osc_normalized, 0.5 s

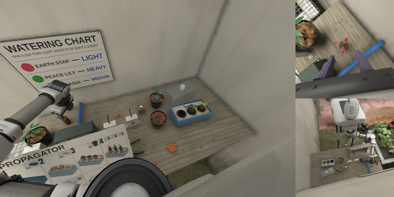R 771 287 919, 19 37 -91, 89 -46 0, 55. Base. Camera 243 -27 1465, 62 -24 -74, -36 -93 0

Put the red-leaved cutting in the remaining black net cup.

[0.000, 0.000, 0.000, 0.000, 0.000, 0.000, 0.01, 0.008, 0.035, 0.000]
